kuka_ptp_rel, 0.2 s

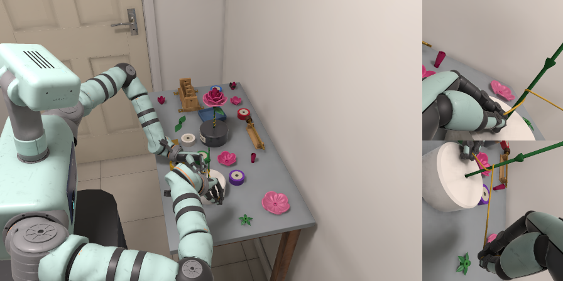R joints 86 44 -75 116 66 -85 64, 503 -21 922, 33 -26 -91, 62 78 0, 0, tips 12 38 103, 18 43 106, 3 39 105. L joints 73 72 -108 114 92 49 41, 486 148 877, 18 -97 -19, -98 -18 0, 0, tips 12 -39 105, 18 -43 106, 4 -37 105. Torso joints 212. Base. Camera 330 -649 1754, 17 73 -67, 97 -22 1

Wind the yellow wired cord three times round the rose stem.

R: PTP_REL {A1 -0.78, A2 0.90, A3 1.01, A4 -0.30, A5 0.41, A6 2.99, A7 -1.95}
